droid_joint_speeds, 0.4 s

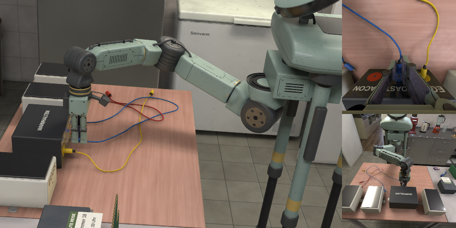R joints 30 108 -85 80 106 -98 50, 786 117 56, 0 0 -100, -3 100 0, 12. Torso joints 573. Base. Camera 554 1447 857, -2 -88 -47, -100 -2 8

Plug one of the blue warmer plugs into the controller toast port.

[-0.04, -0.01, -0.01, -0.08, -0.03, 0.00, -0.04, 1.00, 0.000, 0.000, 0.000, 0.000]
